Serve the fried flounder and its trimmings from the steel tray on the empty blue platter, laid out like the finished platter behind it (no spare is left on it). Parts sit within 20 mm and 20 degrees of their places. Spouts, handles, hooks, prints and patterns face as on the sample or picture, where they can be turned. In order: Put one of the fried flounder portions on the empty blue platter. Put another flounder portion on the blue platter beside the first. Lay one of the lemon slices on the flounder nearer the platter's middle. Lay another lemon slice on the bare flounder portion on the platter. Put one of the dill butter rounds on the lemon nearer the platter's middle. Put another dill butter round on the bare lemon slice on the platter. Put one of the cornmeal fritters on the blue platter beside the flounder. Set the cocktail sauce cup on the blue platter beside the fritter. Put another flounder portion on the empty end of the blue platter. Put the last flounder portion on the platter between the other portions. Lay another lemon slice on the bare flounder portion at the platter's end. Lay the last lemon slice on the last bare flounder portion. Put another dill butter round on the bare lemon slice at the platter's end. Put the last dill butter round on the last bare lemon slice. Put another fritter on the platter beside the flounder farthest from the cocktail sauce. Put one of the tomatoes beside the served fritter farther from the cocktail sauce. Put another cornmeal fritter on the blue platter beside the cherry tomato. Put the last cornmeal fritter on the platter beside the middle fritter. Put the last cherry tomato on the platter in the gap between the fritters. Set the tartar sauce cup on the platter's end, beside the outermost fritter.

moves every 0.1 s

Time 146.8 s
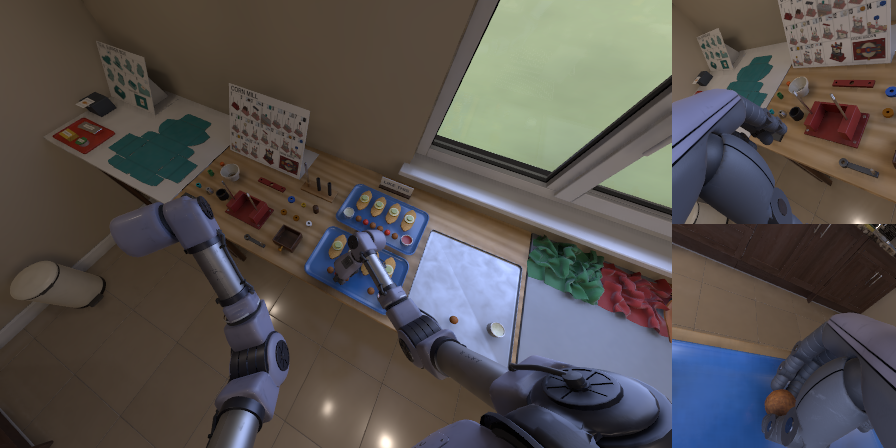C561 R509720311500600500416500446021t515528624i522564625m505565625r488541561l473539556e551651254 L414631318500600500542500409096t515512623i526395624m505394625r484394622l460398603e462630245

R501507500
hold
hold
hold
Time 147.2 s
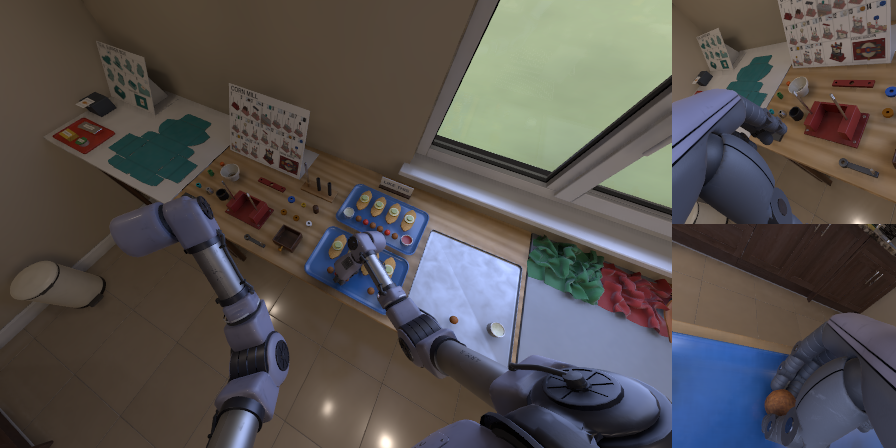C561 R510722311500600500416500446021t515528624i522564625m505565625r488541561l473539556e551651255 L414631318500600500542500409096t515512623i526395624m505394625r484394622l460398603e462630245

R500501500t500502500i500499500m500499500
Rt500499500i500499500m500499500
Ri500501500m500501500
hold
